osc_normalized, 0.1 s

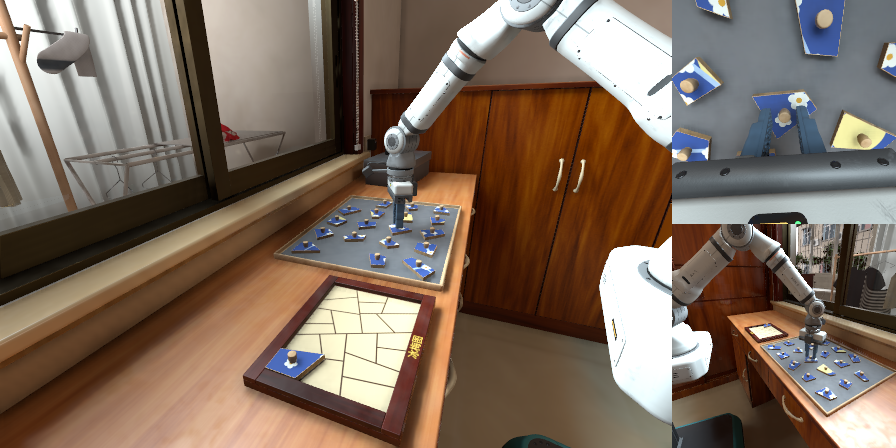R 617 -154 35, 0 1 -100, 57 -82 -1, 25. Camera 289 633 369, 53 -76 -37, -83 -56 -3

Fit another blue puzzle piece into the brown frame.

[0.000, 0.000, -0.012, 0.000, 0.000, 0.000, 0.54]
